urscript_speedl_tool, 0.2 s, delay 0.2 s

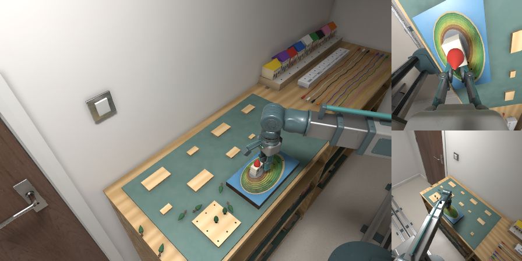R 206 758 617, 0 100 0, -45 0 90, 15. Base. Camera 1696, -5 68 74, 100 7 0

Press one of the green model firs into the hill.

speedl(in_tool([0.000, 0.000, 0.000, 0.00, 0.00, 0.00]), a=5)
rq_move(177)
set_base([0.000, 0.000, 0.00])
